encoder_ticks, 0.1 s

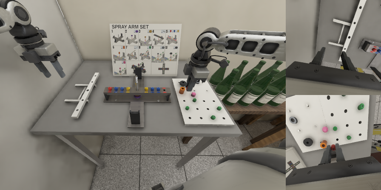R joints 106 74 -110 110 -88 84 -35, 392 -357 79, -1 0 -100, -94 35 0, 15. L joints 101 20 -101 47 102 -92 6, 599 195 148, 0 0 -100, -35 -94 0, 52. Torso joints 457. Base. Head -20 46. Camera 115 -27 417, 65 -24 -72, -34 -94 0
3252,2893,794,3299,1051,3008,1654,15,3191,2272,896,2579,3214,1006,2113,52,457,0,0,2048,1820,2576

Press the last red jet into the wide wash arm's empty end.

3219,2775,829,3270,1069,2995,1740,0,3191,2272,896,2579,3214,1007,2113,52,458,0,0,2048,1821,2576
